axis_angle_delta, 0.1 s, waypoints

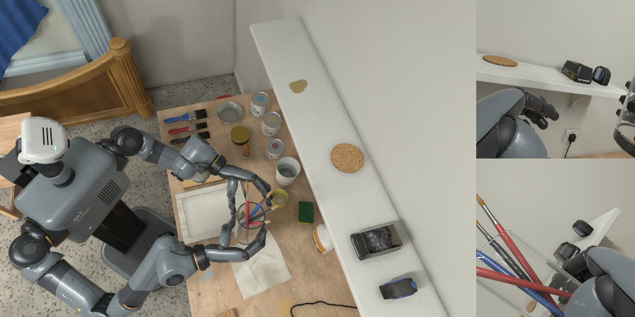R 618 143 1452, 4 100 0, 100 -4 1, 40, tips 17 16 123, 26 74 124, 6 71 124, -15 73 121. L 583 210 1367, 64 -54 -55, -71 -68 -16, 88, tips 17 5 123, 28 -99 125, 6 -99 125, -17 -99 121. Camera 692 -65 2240, -22 39 -89, 86 51 1

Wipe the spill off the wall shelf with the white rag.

right position: -0.1 -1.8 0.0; rotation: -0.36 -0.03 -0.93 0.1; gripper: 2.5; thumb: 0.3 2.6 -0.5; index: -0.2 -1.8 -0.4; middle: 0.0 -1.0 -0.3; ring: 0.0 -0.5 -0.1
left position: 0.5 -0.9 -5.0; rotation: 0.90 0.34 0.28 8.9; gripper: 8.9; thumb: 0.0 0.1 0.0; index: 0.0 0.0 0.0; middle: 0.0 0.0 0.0; ring: 0.0 0.0 0.0
